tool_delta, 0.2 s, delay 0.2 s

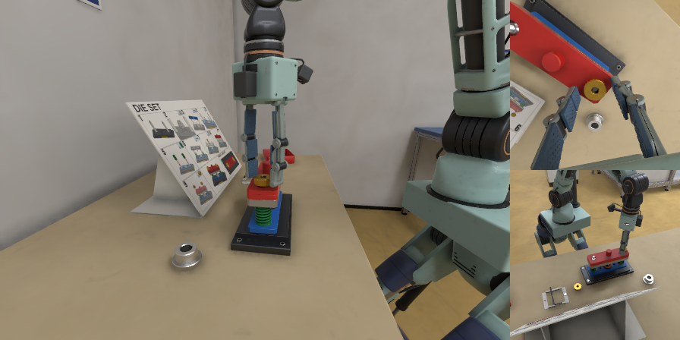R 14 128 401, 0 100 0, 67 0 -74, 52. Base. Camera 272, 0 30 95, 100 1 0

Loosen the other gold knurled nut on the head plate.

R500500507500500500500
